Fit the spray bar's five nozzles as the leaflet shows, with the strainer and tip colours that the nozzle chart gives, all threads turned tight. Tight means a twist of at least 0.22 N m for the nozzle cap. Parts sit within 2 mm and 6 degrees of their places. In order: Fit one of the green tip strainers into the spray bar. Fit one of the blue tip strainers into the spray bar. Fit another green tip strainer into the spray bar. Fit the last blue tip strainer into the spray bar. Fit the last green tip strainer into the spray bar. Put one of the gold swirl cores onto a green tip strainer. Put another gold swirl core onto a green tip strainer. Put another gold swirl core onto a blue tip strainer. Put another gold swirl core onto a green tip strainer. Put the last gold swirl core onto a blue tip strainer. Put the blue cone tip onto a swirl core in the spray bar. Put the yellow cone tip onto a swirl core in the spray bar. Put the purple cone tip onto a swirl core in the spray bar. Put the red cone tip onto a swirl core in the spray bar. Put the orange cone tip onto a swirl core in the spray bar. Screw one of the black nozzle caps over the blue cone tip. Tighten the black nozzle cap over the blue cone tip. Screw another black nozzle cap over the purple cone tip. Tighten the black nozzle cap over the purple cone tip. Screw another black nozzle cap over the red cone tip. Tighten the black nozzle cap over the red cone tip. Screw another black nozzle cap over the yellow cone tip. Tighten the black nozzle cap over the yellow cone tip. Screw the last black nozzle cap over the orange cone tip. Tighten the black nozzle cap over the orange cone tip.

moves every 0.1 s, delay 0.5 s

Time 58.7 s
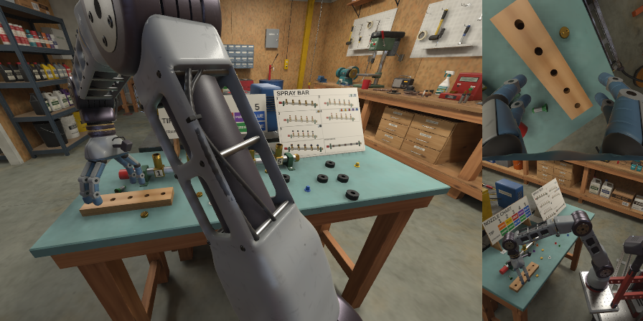C528 R415577358506598481465484408108t518438647i518562646m482562647r482438647e481488310 E453528

R494504511517526510500t500506500i500488489m500488489r500512489
R493505511517526510500t500507497i500489486m500489486r500511486
R493505512517525510500t500509494i500490490m500490490r500510490
R492506513517525509500t500509490i500490494m500490494r500510494
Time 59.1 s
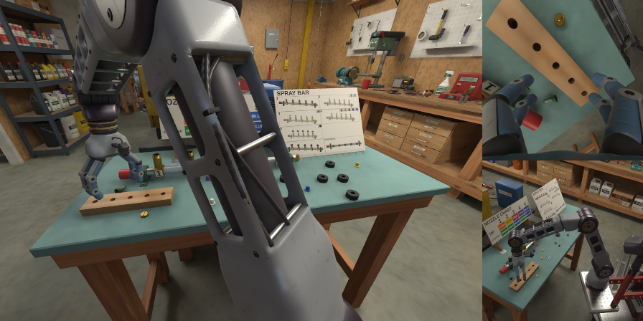C528 R414575362492600496443493418084t518449647i518549646m482549647r482451647e488484304 E453527

R492507513517525508500t500509488i500490498m500490498r500510498
R491509512516523506500t500509489i500494499m500494499r500506499
R492508512514520504500t500509494i500495500m500495500r500505500
R493507511512516503500t500508498
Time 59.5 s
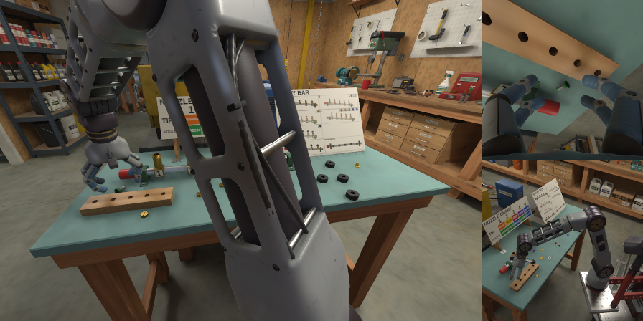C528 R411576367483596521421499439064t518455646i518535636m482535637r482465636e491481299 E453527

R494506509510513502500t500506500m500498500
R496504506507509501500t500505500
R497503504504506500500t500504500
R499501503502503500500
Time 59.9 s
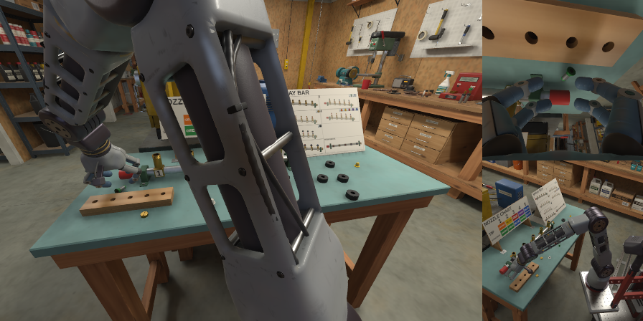C528 R408579373484587547405500468041t518467633i518524631m482524631r482476631e489481297 E453527

hold
hold
hold
hold
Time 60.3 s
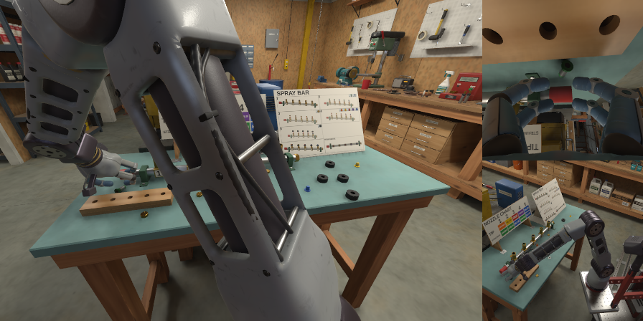C528 R405581377492579561401500487030t518476631i518522631m482522631r482478631e482484298 E453528

R498505500500501500500
R497510501500502500500
R497513501500502500500
R498511500
R499510500
R500508500
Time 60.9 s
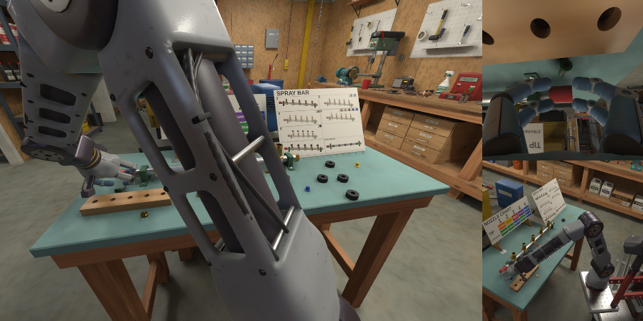C528 R405581377493578562401500489028t518478631i518522631m482522631r482478631e481485298 E453527

hold
R500502500
hold
hold
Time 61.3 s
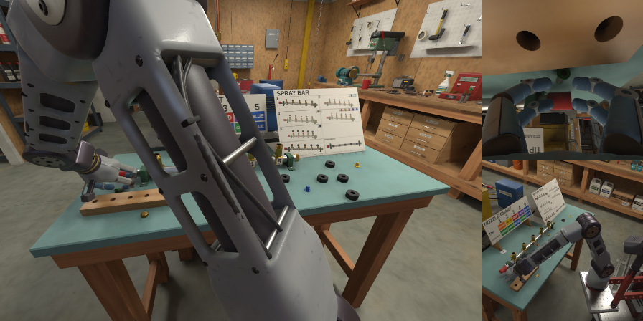C528 R404586377494578563400500491028t518478631i518522631m482522631r482478631e478487300 E453527

Rt500503500i500496500m500496500r500504500
Rt500504500i500495500m500495500r500505500
Rt500504500i500495500m500495500r500505500
Rt500504500i500495500m500495500r500505500
Ri500495500m500495500r500505500
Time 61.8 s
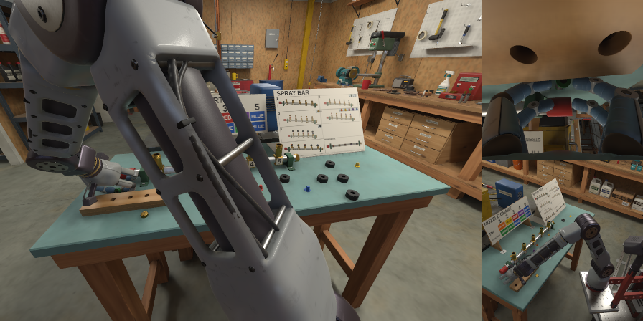C528 R404588378494578563400500491028t518478631i518522631m482522631r482478631e477487300 E453527

Rt500503500i500495500m500495500r500505500
Rt500503500i500495500m500495500r500505500
Rt500504500i500495500m500495500r500505500
Rt500504500i500495500m500495500r500505500
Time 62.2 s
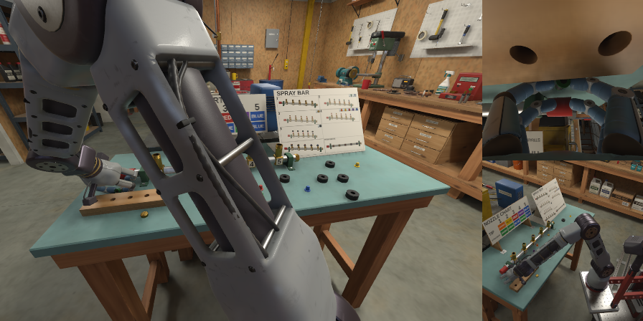C528 R404588378494578563400500491018t518482631i518516631m482517631r482483631e477487300 E453527

Rt500499500i500500499m500495500r500505500
Rt500499499m500495500r500505500
Rt500503498i500495497m500498498r500502498
Rt500506497i500492496m500496496r500504496
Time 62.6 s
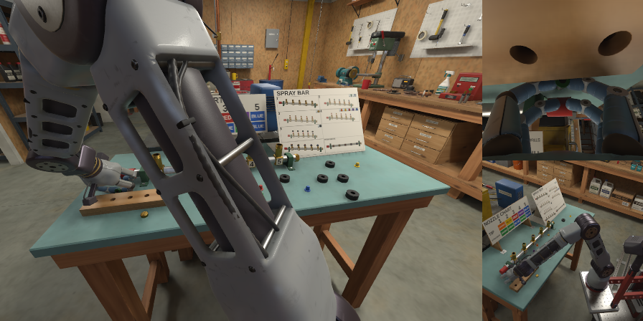C528 R404588378494578563400500491011t518485631i518512631m482512631r482489631e477487300 E453527

Rt500507496i500490495m500493494r500507494
Rt500505497i500493497m500495497r500505497
Rt500503498i500495498m500498499r500502499
Rt500503499i500496499m500499500r500501500
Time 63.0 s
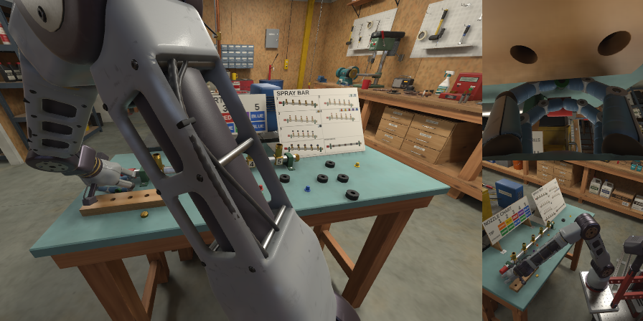C528 R404588378494578562400500491010t518485631i518511630m482507631r482493631e477487300 E453527

hold
hold
R500493500
R500484500499501500500
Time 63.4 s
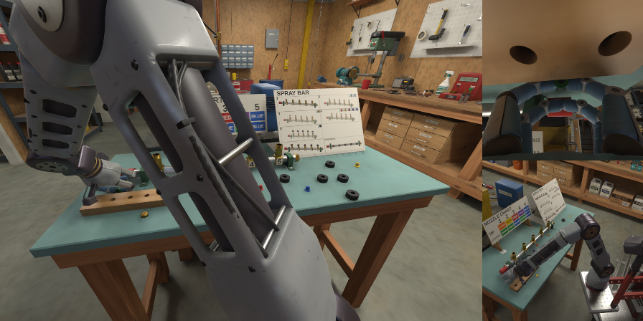C528 R404588378494578563400500491007t518487631i518510630m482506629r482494629e477487300 E453527

R502469500493504501500
R506460501485507502500
R513461506475511504500m500498499r500502499
R517469512468513506500t500504497i500494497m500497498r500503498
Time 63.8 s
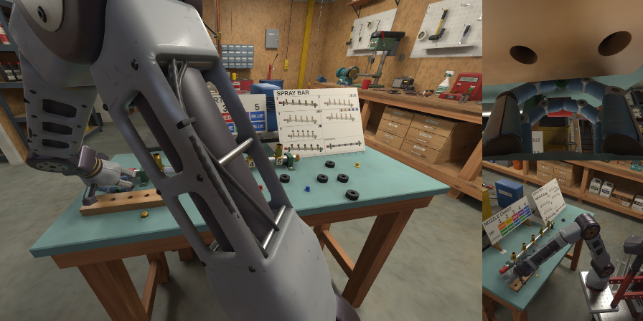C528 R404587378494578562400500491008t518486631i518510631m482507630r482493630e478487300 E453527

R521475517462515508500t500505497i500493496m500496497r500504497
R525474520457517511500i500492496m500495497r500505497
R529476524453519512500t500506497m500495497r500505497
R531481526451520513500i500492496m500494497r500506497
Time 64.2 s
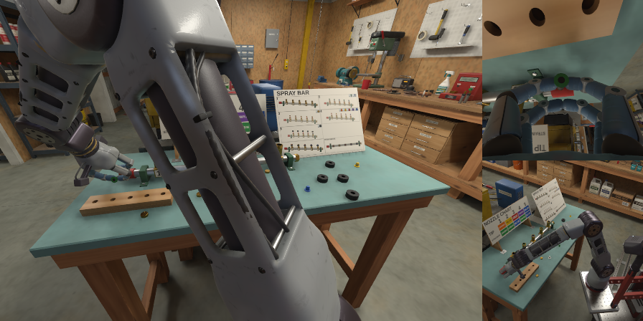C528 R406575377497585552400498497008t518486631i518510631m482507630r482493630e482485299 E453527

R532491526453519514500
R532504525459517515500
R528512521468514513500
R520514514479509509500
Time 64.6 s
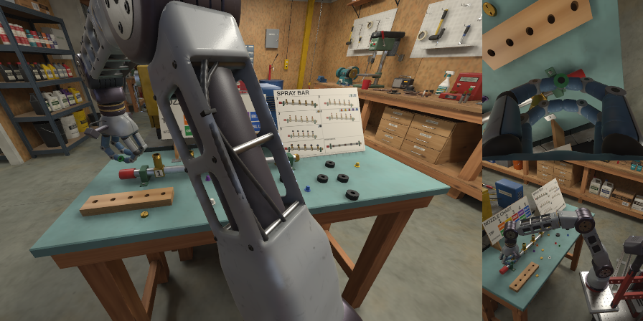C528 R416563384489599495404491527007t518487631i518510630m482506629r482494629e486489317 E453527

R511510507489505505500t500505497i500493497m500496498r500504498
R505507502495502503500t500503498i500496498m500498499r500502499
R502504501i500496499m500499500r500501500
R500501500499500500500
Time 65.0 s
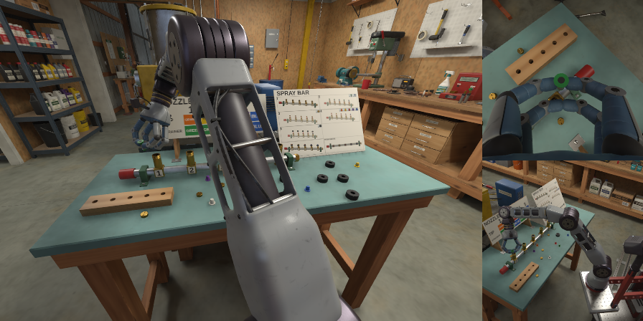C528 R428563392465578449415496552007t518487631i518510630m482506629r482494629e491501339 E453527

R500500500
hold
hold
hold
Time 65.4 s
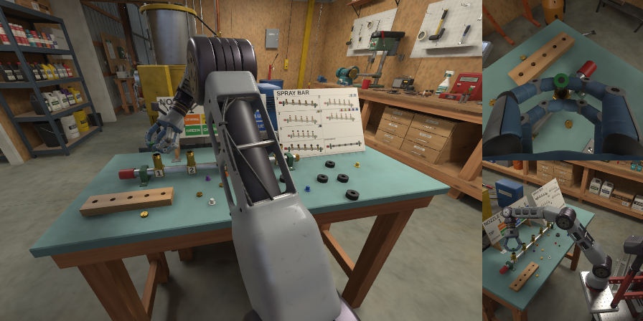C528 R430565393459571443417497556008t518487631i518510631m482506629r482494629e493504344 E453527

R501504503502500502500
R502509504503500503500
R502512504
R501512501
R500511501
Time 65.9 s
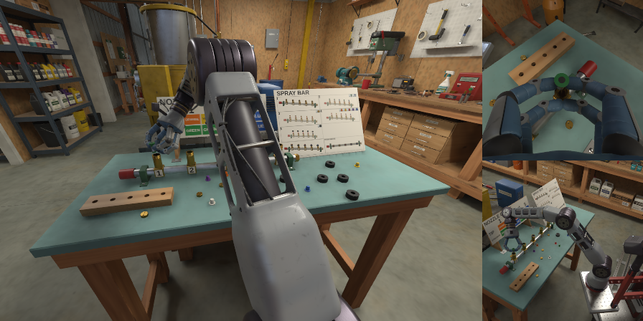C528 R430565393459571442417498556008t518487631i518511631m482507630r482493630e493504344 E453527

R500507500
R500504500
Ri500495497m500498499r500502499
R500502500i500494497m500497498r500503498
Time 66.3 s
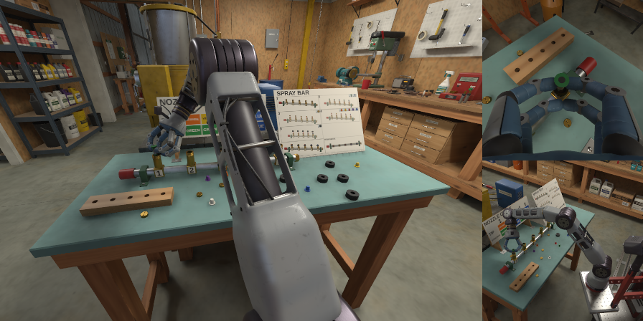C528 R431569395457571444417494556008t518487631i518511631m482507630r482493630e494504344 E453527

Ri500493496m500496498r500504498
Rt500504498i500492495m500495497r500505497
Ri500491495
Rt500505498i500491495m500494496r500506496
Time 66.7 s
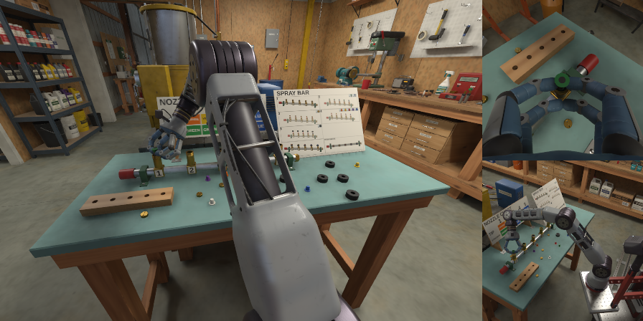C528 R431571395457571444417494556008t518487630i518511631m482507630r482493630e493505345 E453527

Rt500503499i500495498m500497498r500503498
Rt499500500i500500501m500500501r500500501
Rt500499500i500501500m500501500r500499500
Rm500501500r500499500
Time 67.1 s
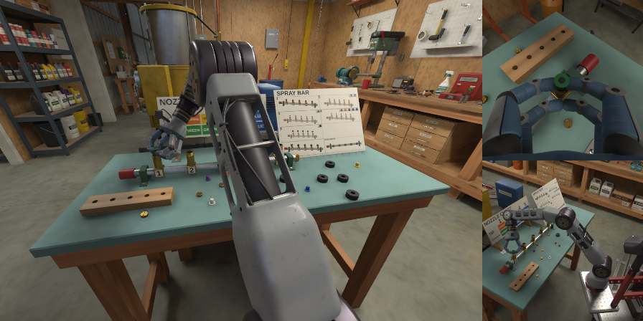C528 R431571395457571444417494556007t519487630i518510630m482506629r482494629e493505345 E453527

Rt500498500i500501499m500501499r500499499
Rm500502500r500498500
Rt500493501i500505500m500505500r500495500
Rt500489502i500509500m500511501r500488501
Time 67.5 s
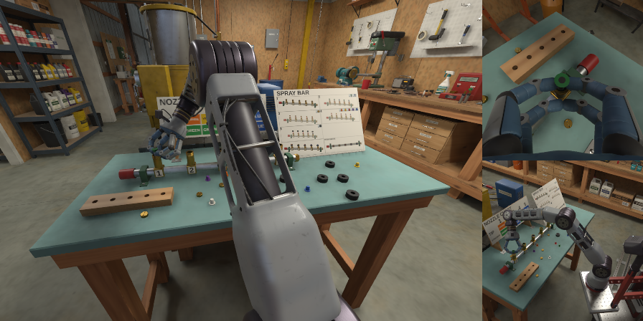C528 R431571395457571444417494556009t518487630i518512631m482507630r482493630e493505345 E453527

Rt500485504i500513500m500513501r500487501
Rt500486504i500510500
Rt500495501i500504500
Rt500504498i500499500
